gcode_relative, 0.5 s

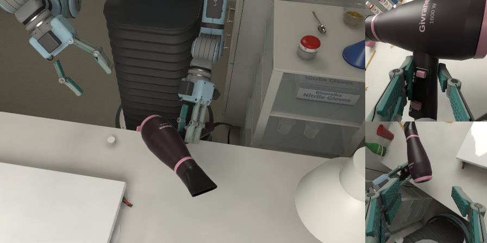R 573 -31 309, 21 65 -73, 42 -74 -53, 82. L 570 192 137, 80 -8 -60, -44 -75 -49, 35. Camera 1116 265 891, -61 -9 -79, -17 99 1

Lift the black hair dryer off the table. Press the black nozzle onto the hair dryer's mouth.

T2 G91 G1 X1.7 Y10.1 Z-9.2 A-2.5 B8.1 C19.1 S0.0
